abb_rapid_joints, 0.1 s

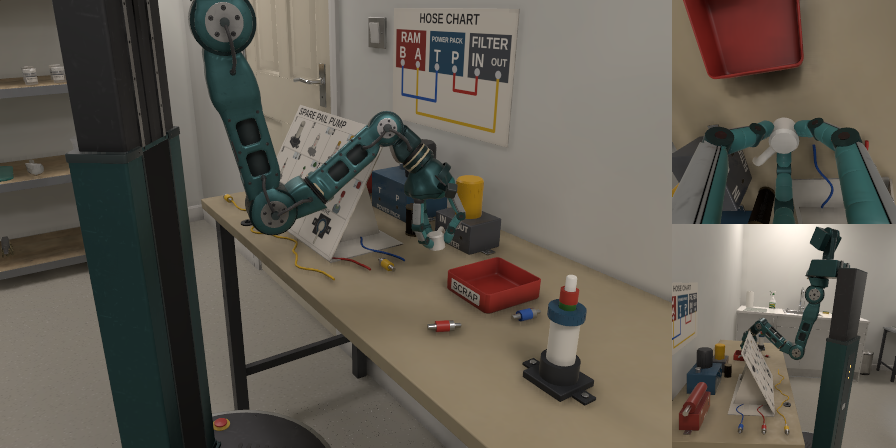R joints -23 5 123 -19 -83 -159, 452 110 73, 15 0 -99, -99 6 -15, 27, tips 0 -22 152, 19 11 152, -18 10 152. Torso joints 621. Base. Camera 418 -1008 527, -14 92 -36, 99 14 -2
MoveAbsJ [-23.0,4.7,123.0,-19.2,-82.7,-159.1], vmax, fine, tool0;
g_MoveTo 26.9;
Set_thumb [0.0,-22.2,151.6];
Set_index [19.4,11.2,151.5];
Set_middle [-17.9,10.4,152.0];
Set_torso [621.5];
Set_base [0.0,0.0,0.0];

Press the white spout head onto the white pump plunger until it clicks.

MoveAbsJ [-17.8,2.3,127.5,-21.2,-76.9,-159.0], vmax, fine, tool0;
g_MoveTo 11.8;
Set_thumb [0.0,7.8,133.6];
Set_index [-16.6,-9.8,124.5];
Set_middle [19.1,-10.6,123.0];
Set_base [0.1,0.0,0.0];
